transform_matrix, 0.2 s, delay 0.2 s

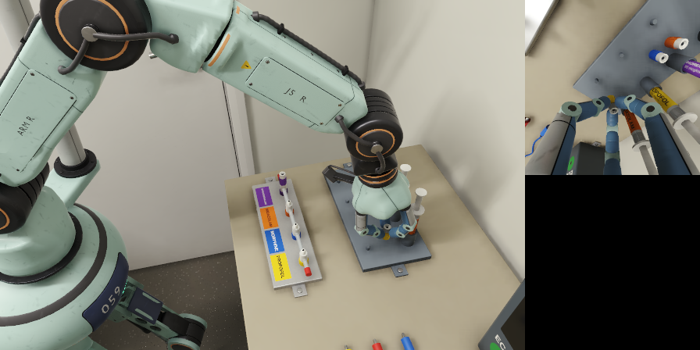R 570 164 66, 20 10 -98, 75 62 22, 9, tips 0 -12 146, 11 6 147, -11 6 146. Base. Camera 517 -303 650, -24 67 -70, 96 25 -9
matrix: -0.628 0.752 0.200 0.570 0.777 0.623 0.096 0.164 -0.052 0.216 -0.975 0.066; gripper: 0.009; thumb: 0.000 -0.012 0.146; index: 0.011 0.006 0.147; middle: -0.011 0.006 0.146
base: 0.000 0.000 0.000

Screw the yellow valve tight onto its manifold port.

matrix: -0.992 0.104 0.076 0.537 0.110 0.991 0.076 0.149 -0.068 0.083 -0.994 0.095; gripper: 0.000; thumb: 0.000 -0.006 0.144; index: 0.003 0.002 0.142; middle: -0.005 0.003 0.143
